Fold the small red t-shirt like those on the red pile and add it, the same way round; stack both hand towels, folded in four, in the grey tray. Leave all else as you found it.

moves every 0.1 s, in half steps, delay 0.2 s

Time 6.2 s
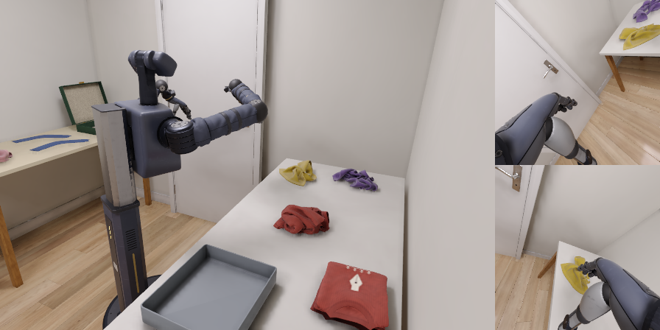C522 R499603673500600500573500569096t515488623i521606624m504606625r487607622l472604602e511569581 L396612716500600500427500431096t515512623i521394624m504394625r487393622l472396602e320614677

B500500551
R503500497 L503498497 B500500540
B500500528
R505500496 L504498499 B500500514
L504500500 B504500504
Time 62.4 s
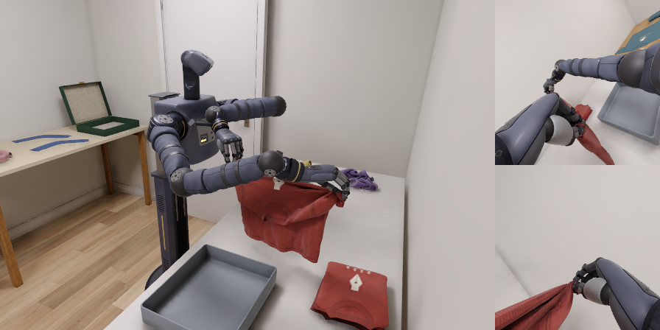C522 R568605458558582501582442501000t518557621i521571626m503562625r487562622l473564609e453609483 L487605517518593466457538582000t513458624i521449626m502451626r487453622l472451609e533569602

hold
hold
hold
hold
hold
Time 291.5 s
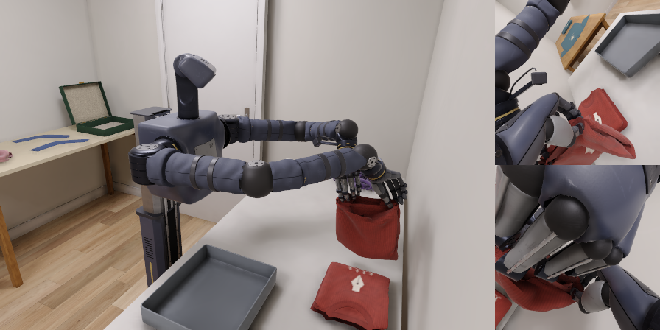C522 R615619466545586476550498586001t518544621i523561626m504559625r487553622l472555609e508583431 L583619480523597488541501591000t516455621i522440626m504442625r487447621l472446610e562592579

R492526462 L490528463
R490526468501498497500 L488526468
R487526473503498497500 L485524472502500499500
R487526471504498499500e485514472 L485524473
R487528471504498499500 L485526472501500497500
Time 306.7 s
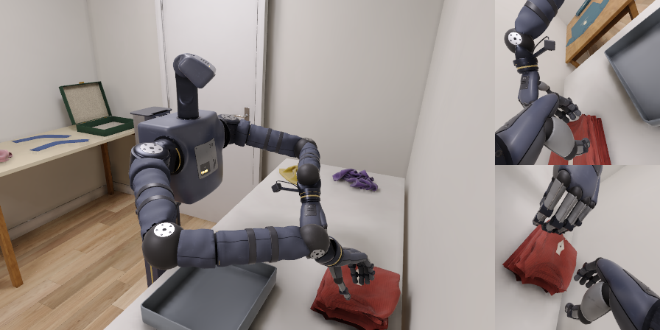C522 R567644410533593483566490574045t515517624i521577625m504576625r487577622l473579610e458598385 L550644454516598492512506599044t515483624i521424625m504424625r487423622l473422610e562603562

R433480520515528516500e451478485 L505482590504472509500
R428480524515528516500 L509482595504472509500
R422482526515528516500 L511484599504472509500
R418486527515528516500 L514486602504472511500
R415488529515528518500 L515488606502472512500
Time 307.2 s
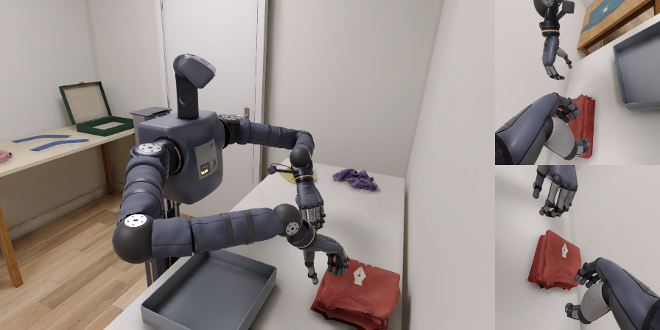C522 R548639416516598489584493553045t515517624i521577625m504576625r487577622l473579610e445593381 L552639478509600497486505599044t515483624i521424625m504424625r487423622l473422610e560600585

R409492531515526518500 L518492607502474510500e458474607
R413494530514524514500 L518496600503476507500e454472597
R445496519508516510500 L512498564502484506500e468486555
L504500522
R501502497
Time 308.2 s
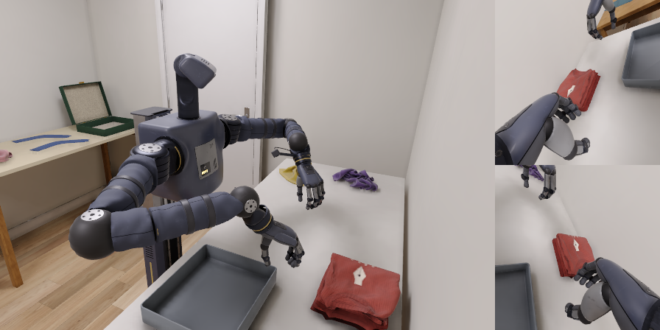C522 R524637424500600500595500530045t515517624i521577625m504576625r487577622l473579610e430590380 L556637506500600500462500592044t515483624i521424625m504424625r487423622l473422610e550596610

L500498500
hold
hold
B499500501
B491500510
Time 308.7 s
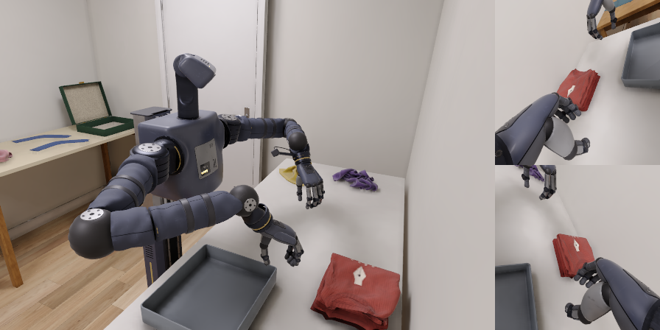C522 R524637424500600500595500530045t515517624i521577625m504576625r487577622l473579610e430590380 L556637507500600500462500592044t515483624i521424625m504424625r487423622l473422610e549595610

B477499526
R498498505 L496498506 B461498544
B450498554
B447497557
B450498554
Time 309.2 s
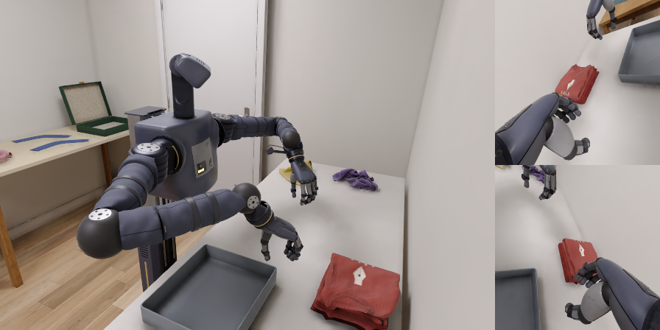C522 R523637437499600500592501540045t515517624i521577625m504576625r487577622l473579610e433590386 L547637522499600500453500588044t515483624i521424625m504424625r487423622l473422610e525595628

B460498544
R506504493 B475499527
B491500511
R507504495 L507504495 B499500504
B501500511
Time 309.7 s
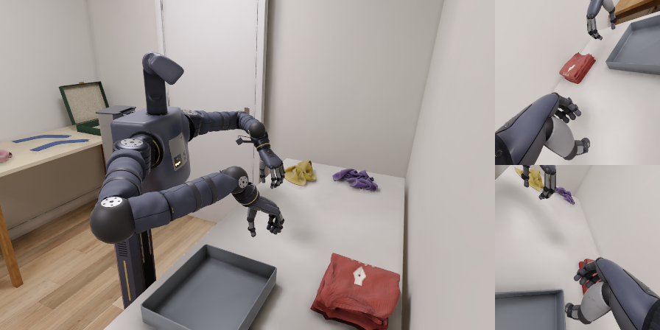C522 R514636459500600499585500553045t515517624i521577625m504576625r487577622l473579610e435590392 L524636547501600499440501580044t515483624i521424625m504424625r487423622l473422610e493595645

B501500521
R496496506 B500500529
L498498505 B500500535
B500500541
B500500547
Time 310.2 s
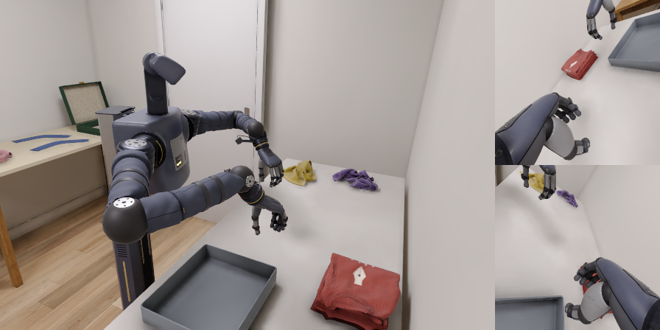C522 R519637465500600500581500559045t515517624i521577625m504576625r487577622l473579610e446590395 L523637553500600500435500576044t515483624i521424625m504424625r487423622l473422610e484596650

B500500552
L499500503 B500500558
B500500563
R501500502 L499500503 B500500568
R501500502 B500500572
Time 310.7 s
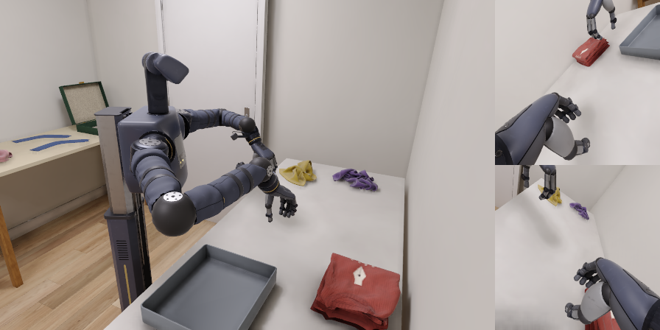C522 R530637487500600500568500573045t515517624i521577625m504576625r487577622l473579610e473590405 L517637575500600500422500562044t515483624i521424625m504424625r487423622l473422610e459595663

B500500576
B500500579
B500500581
L498500501 B500500583
B500500585
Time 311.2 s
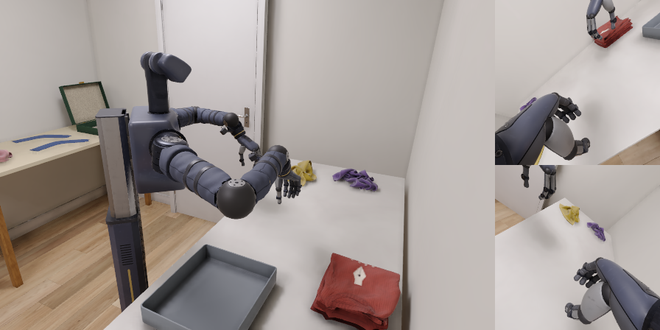C522 R538637522500600500546500589045t515517624i521577625m504576625r487577622l473579610e506590428 L501637603500600500408500538044t515483624i521424625m504424625r487423622l473422610e419595671

B500500586
B500500586
B501500585
B501500583
B500500581
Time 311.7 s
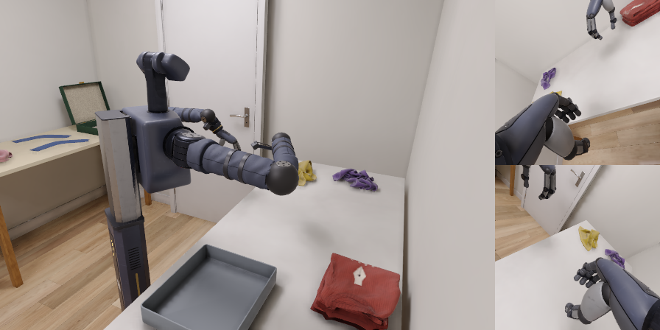C522 R534637563500600500515500599045t515517624i521577625m504576625r487577622l473579610e534590463 L474637628500600500400500507044t515483624i521424625m504424625r487423622l473422610e375595667

R500500500 B500500579
B500500576
B500500572
B500500567
B500500563
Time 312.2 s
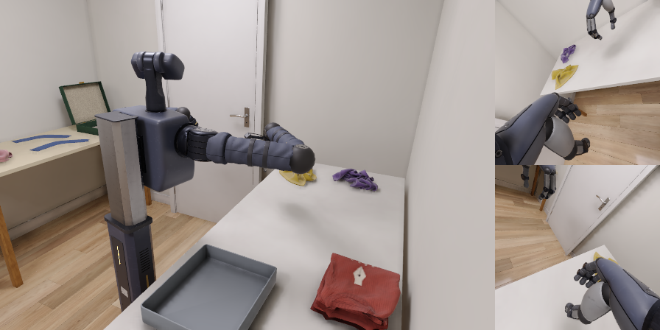C522 R519637598500600500486500599045t515517624i521577625m504576625r487577622l473579610e548590501 L443637642500600500402500478044t515483624i521424625m504424625r487423622l473422610e337595651

B500500558
B500500552
R501500497 B500500545
L502500499 B500500539
B500500533
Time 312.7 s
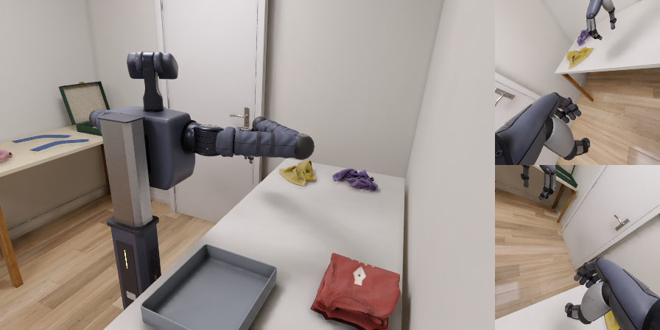C522 R502637620500600500465500594045t515517624i521577625m504576625r487577622l473579610e552590530 L418637647500600500410500457044t515483624i521424625m504424625r487423622l473422610e314595633

B500500526
B500500518
R502500499 L502498499 B500500511
B501500504
B505500500
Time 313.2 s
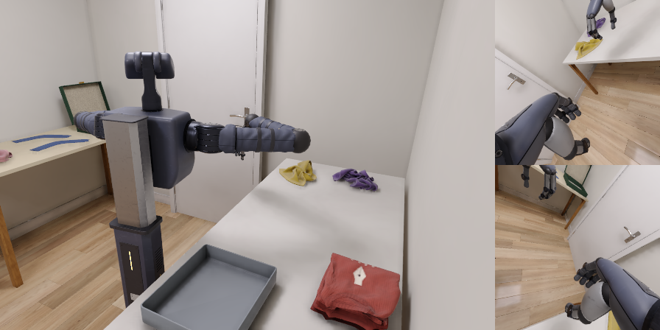C522 R493637629501600500455500589045t515517624i521577625m504576625r487577622l473579610e551590543 L407637647500600500414500448044t515483624i521424625m504424625r487423622l473422610e306596625

R502500499 B513500499
L501502504 B521500500
B530500500
B538500500
B545500500
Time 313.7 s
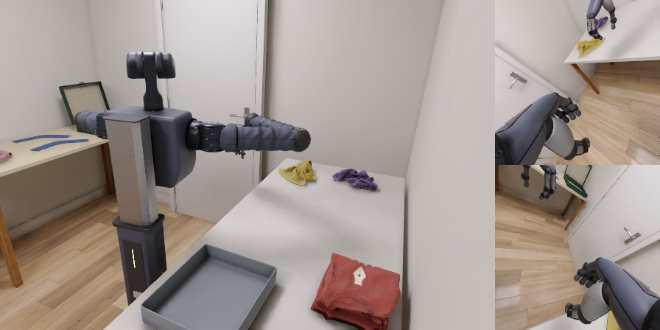C522 R495637634500600500455500589045t515517624i521577625m504576625r487577622l473579610e554590550 L409636652500600500415501448044t515483624i521424625m504424625r487423622l473422610e308596633

B551500500
B557500500
B562500499
B566500499
B569500499
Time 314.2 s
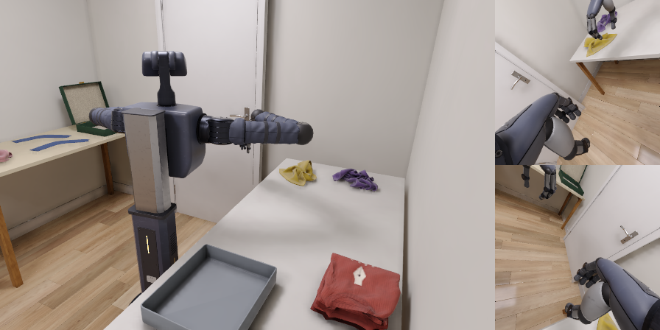C522 R503637660500600500455500589045t515517624i521577625m504576625r487577622l473579610e562590577 L416636678500600500415500448044t515483624i521424625m504424625r487423622l473422610e317596660

B571500500
B571500500
B571500499
B569500499
B567500499
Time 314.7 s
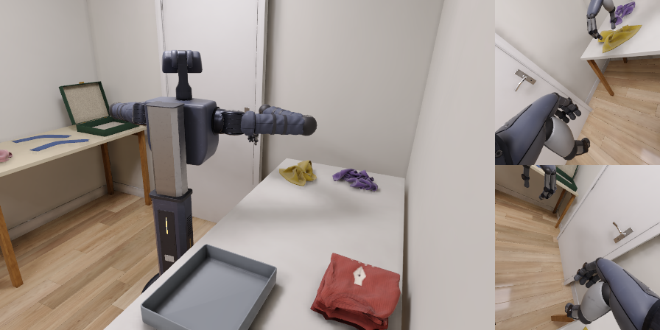C522 R514637696500600500455500589045t515517624i521577625m504576625r487577622l473579610e573590613 L428637715500600500414500448044t515483624i521424625m504424625r487423622l473422610e328596697

B563500500
B559500499
B553500499
B547500499
B540500500
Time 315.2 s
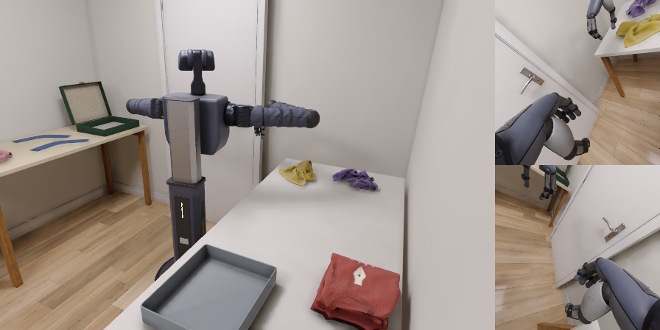C522 R524637729500600500456500590045t515517624i521577625m504576625r487577622l473579610e582590645 L438637748500600500414500448044t515483624i521424625m504424625r487423622l473422610e338596728

B533500500
B524500500
B516500500
hold
B502500497
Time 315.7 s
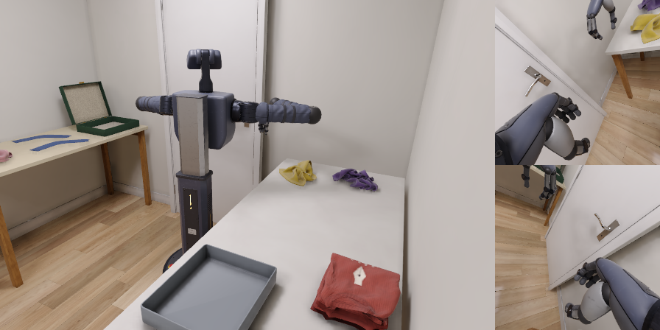C522 R530637746500600500456500590045t515517624i521577625m504576625r487577622l473579610e587590660 L443637765500600500414500449044t515483624i521424625m504424625r487423622l473422610e343596744

B501500490
R499498498 B503500481
B504500472
R503502501 B505500464
R504500499 L504500499 B506500456
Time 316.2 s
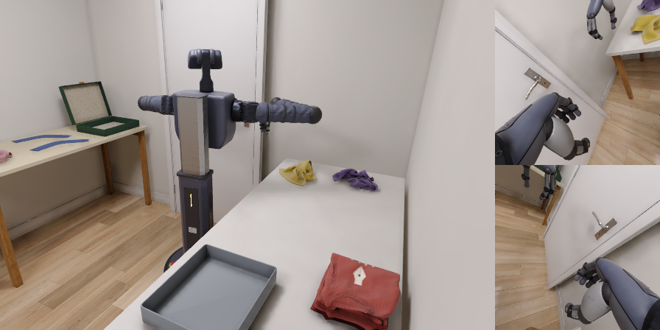C522 R533637744501600500459500591045t515517624i521577625m504576625r487577622l473579610e588590654 L448637766501600500412501452044t515483624i521424625m504424625r487423622l473422610e348596750

B507499450
B508499443
B509499438
R500500500500502500500 B510499432
B510499428
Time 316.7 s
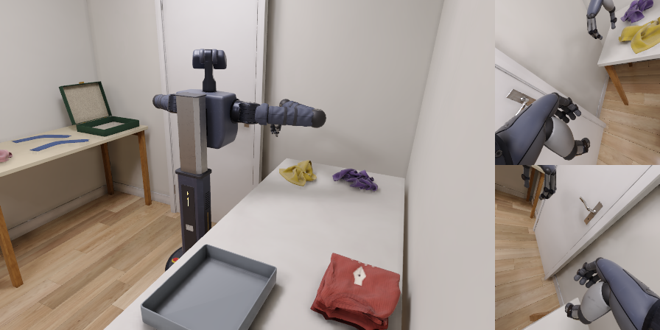C522 R551637730500600500476500597045t515517624i521577625m504576625r487577622l473579610e587590630 L471637767500600500405500469044t515483624i521424625m504424625r487423622l473422610e371596771

R501500497 L502500499 B510499424
B511499421
B512499418
B512499417
B512499417
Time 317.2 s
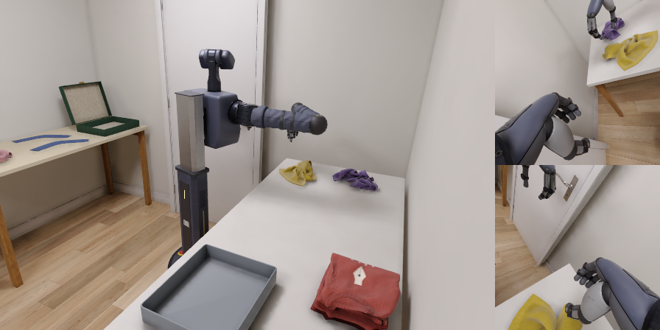C522 R571637703500600500505500600045t515517624i521577625m504576625r487577622l473579610e578590596 L505637761500600500400500496044t515483624i521424625m504424625r487423622l473422610e411596793

B512499417
L499498498 B511499418
B511499421
B511499424
B510499428
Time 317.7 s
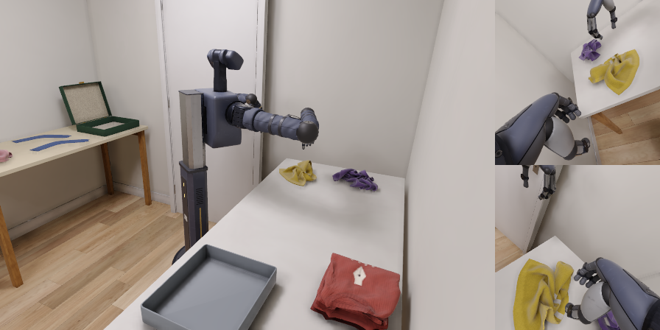C522 R584637668500600500536500593045t515517624i521577625m504576625r487577622l473579610e558590564 L539637743500600500404500527044t515483624i521424625m504424625r487423622l473422610e459596803

B509499432
B509499437
B508499443
L498500501 B507499450
R499500503 L499500503 B506499458
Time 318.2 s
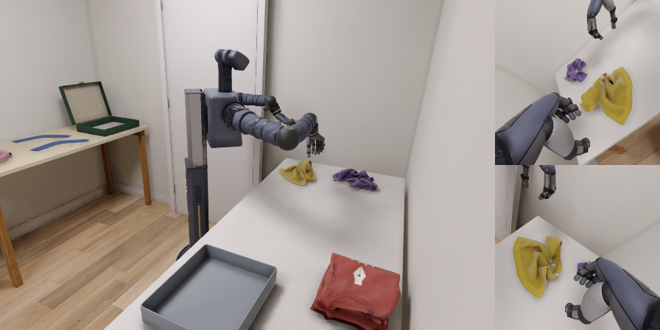C522 R586637637500600500558500581045t515517624i521577625m504576625r487577622l473579610e536590544 L562637721500600500414500551044t515483624i521424625m504424625r487423622l473422610e499596800

B505499465
L499500503 B504499473
B502499481
R501498502 B501499490
R501498502500498500500 L497500503
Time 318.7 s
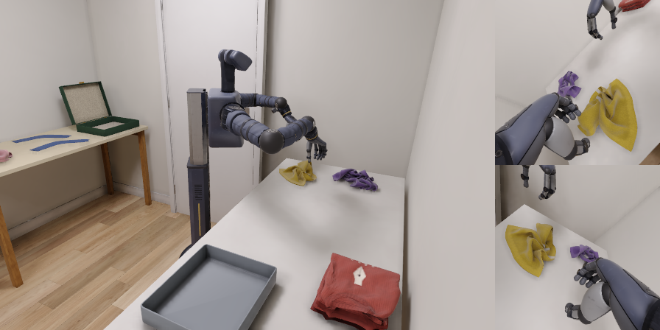C522 R584637621500600500569500573045t515517624i521577625m504576625r487577622l473579610e523590536 L572637708500600500422500562044t515483624i521424625m504424625r487423622l473422610e517596795

hold
R501500502
hold
hold
R493522531t500503500i500497500m500497500r500497500l500499500 L483522496499492498500t500497500i500503500m500503500r500504500l500501499 B500500500
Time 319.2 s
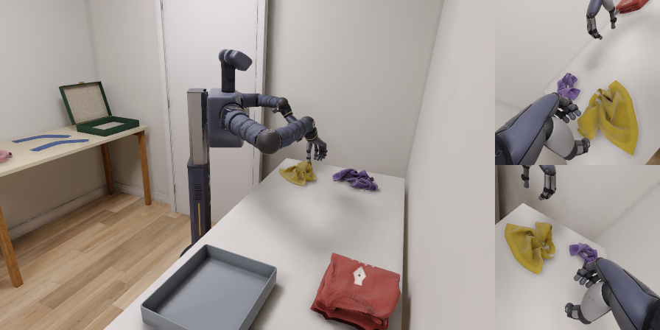C522 R584637620500600500569500572045t515517624i521577625m504576625r487577622l473579610e523590536 L572637707500600500422500563044t515483624i521424625m504424625r487423622l473422610e517596795

R487544561502498499500t500505500i500496500m500496500r500495500l500497500 L467544493499482498500t500496500i500505500m500505500r500506500l500503499
R485552572t500505500i500496500m500496500r500495500 L464552495499478498500t500496500i500505500m500505500l500504500
R486550568503498497500t500505500i500496500m500496500r500496500l500497500 L468550495499478498500t499496500i500504500m500504500r500503500l500505500
R487550561t500502499i500499500m500500501l500496500 L469550493499478498500
R487550554t501512497i500494499m500498499 L470548490499478498500t500501500i501500500m499500500
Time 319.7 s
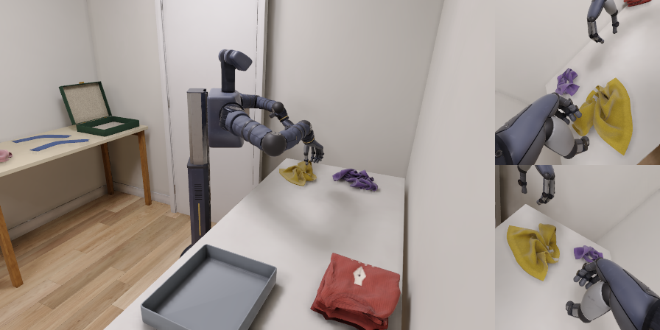C522 R582645632500600500568499573036t515522624i521573625m504572625r487572622l473576610e531596542 L566645706502600499415502553036t516479624i521429625m504429625r487429622l473425609e515601795

R487548550502498499500t500503499i500499500m500499500 L472546494499478498500t501494499i500504499m500502499
R490546545503498497500t501511498i500494499m500496499 L474546495499480498500t500498500i500501500m500501500
R492544540t500499501i500500501m500500501 L479544495499480498500t500494500i500503500m500502500
R492542535t500508499i500495500m500498500e519524522 L481544495499478498500t500501501i500498501m500500501
R494542528504498499500t499492502i500503501m500501501 L485542495500478496500
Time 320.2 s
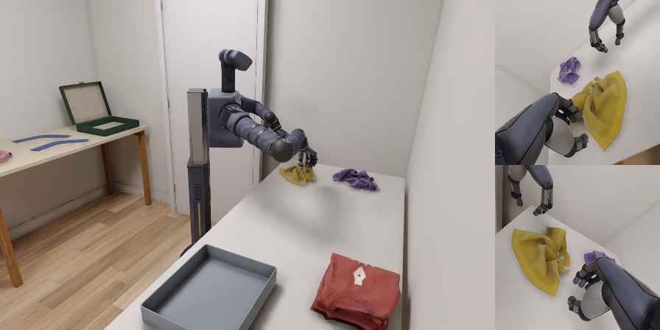C522 R579658645503600503567496574021t516532622i521567624m504569625r487570622l473572610e539605550 L559658704503600499406504535028t515475624i521432625m504431625r487430622l473428609e515611792

R495540521 L489542498500478496500m500499500e504534483
R495540515501498497500 L491540499499478498500t500501500
R497540510501500497500i500501500 L495538498499480498500
R499538503 L497538499500488500500
R500536500502500499500 L500536500
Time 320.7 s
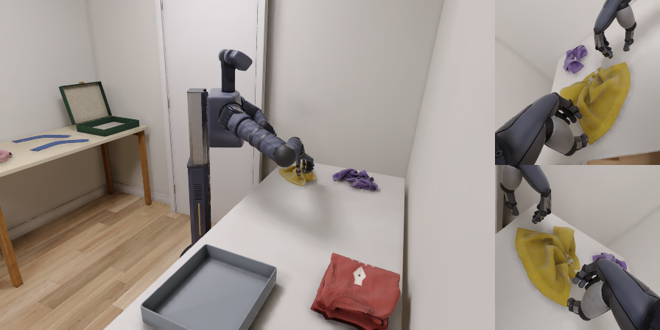C522 R578669652504600504566494575030t515525624i521569626m504570626r487570622l473572610e541612554 L556669703506600499401506515030t515476624i521431626m504431625r487430622l473428609e516620788

R500534500 L500534500
R498532501 L498532501
R500520500 L498520501
hold
hold
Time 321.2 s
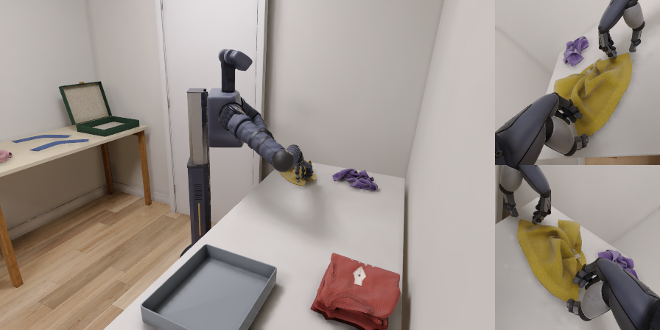C522 R577679652504600505566493575030t515524624i521569625m504570626r487570622l473572610e539616555 L556679703506600499401506511030t515476624i521431626m504430625r487430622l473428609e514624786

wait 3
R502500499 L502500499
hold
L502500499
hold
hold
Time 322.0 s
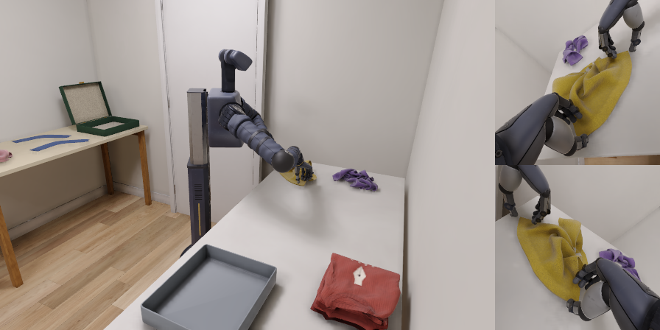C522 R578679652504600505566493575030t515524624i521569625m504570626r487570622l473572610e539616555 L556679703506600499401506511030t515476624i521431626m504430625r487430622l473428609e514624786

R499512498 L500512500
R499522498 L500522500
R500522500 L500520500
R500512500 L500512500
R500510500 L497510499
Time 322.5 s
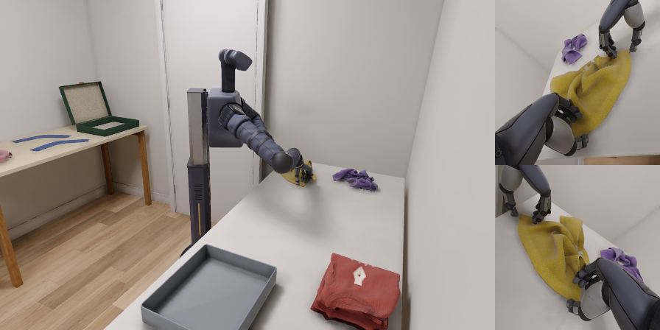C522 R578682652504600505566493575030t515524624i521569625m504570626r487570622l473572610e539618555 L556682703506600499401506511030t515476624i521431626m504430625r487430622l473428609e513625786

R500508500t500501500m500499500r500496500l500497500 L497510499t500497500i500503500m500503500r500503500l500503500
Rt500507499i500497499m500498499r500493500l500493500 Lt500494499i500505499m500502500r500507500l500507500
R500504500t501515496i500492498m500496498 L501504502499500498500t501485497i500509498m500503499
R500504500t502522493i500489497m500494498 L501504502t502482495i500510497m500504498r500505500l500505500
R500502500502500499500t502521492i500489497m500494498 Lt501484495i500509498m500505499r500503500
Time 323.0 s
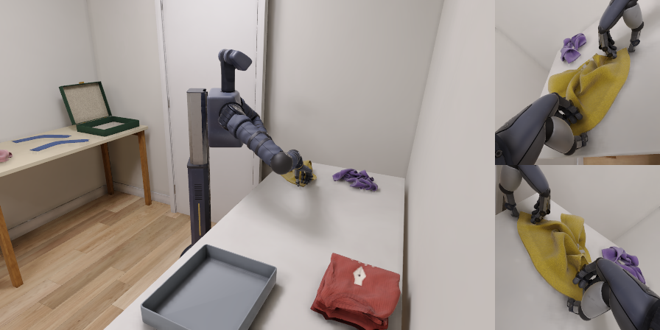C522 R578684652505600505566493575021t515531623i521566625m504568624r487564622l472567610e538619555 L556683703507600499401507511021t515470624i521435625m504433625r487435622l472434609e513626786

Rt502518493i500490497m500494499r500498500l500498500 Lt502482493i499511497m500506499l500502500
Ri499491497m500495499 L498502501501500497500t501488496m500505499r500502500l500502500
R499500498501500497500t501509497i499491498r500497500l500497500 Lt501493497i499506498r500503500l500503500
Rt501511496i499489497m500495499r500497500l500497500 Lt501492497i500508498m500504500r500504500l500503500
Rr500497500l500497500 Ll500503500
